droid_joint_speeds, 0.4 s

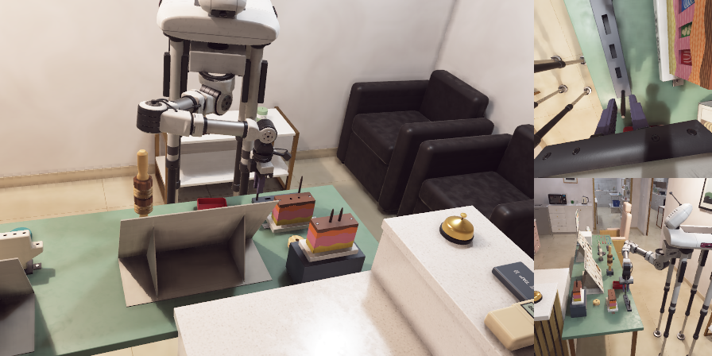R joints 40 99 -88 137 -82 84 -8, 527 161 75, 0 0 -100, 96 27 0, 22. Torso joints 569. Base. Camera 1952 -63 1061, -82 14 -55, 9 99 12

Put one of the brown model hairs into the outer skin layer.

[0.00, 0.00, 0.00, 0.00, 0.00, 0.00, 0.00, 1.00, 0.000, 0.000, 0.000, 0.000]
